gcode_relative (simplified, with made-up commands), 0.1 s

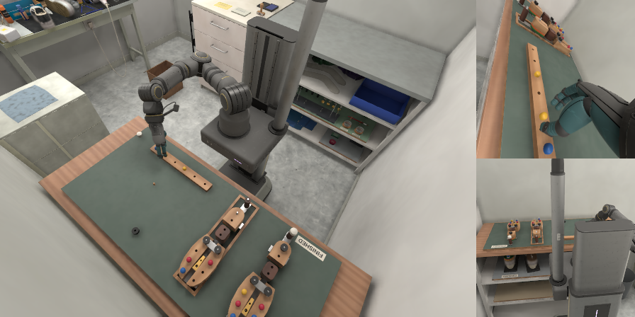R 355 -116 63, 0 0 -100, 71 70 0, 36, tips 13 15 105, 17 63 105, 3 63 106. Base. Camera 630 386 773, -49 -30 -82, -59 80 7

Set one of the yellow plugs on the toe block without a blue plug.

G91 G1 X0.3 Y-0.1 Z-6.2 A0.0 B0.0 C0.5 S31.7
M100 (thumb) -0.2 4.3 0.0
M100 (index) 0.0 -3.0 0.0
M100 (middle) 0.0 -3.2 -0.1
